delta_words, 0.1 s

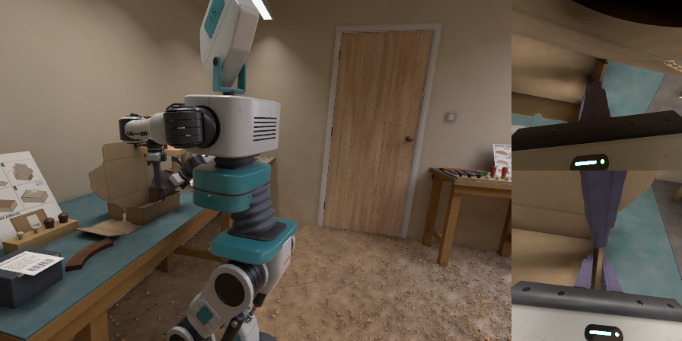R -421 395 1226, -68 70 22, 30 0 95, 15. L -437 343 1227, 3 99 10, -12 -10 99, 0. Base. Camera 434, 1 20 98, 100 -5 0

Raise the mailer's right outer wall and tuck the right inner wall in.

R left 1 down 2 away 1 tipaway 0 close 1 L left 1 down 15 near 1 tipnear 1 B500500500
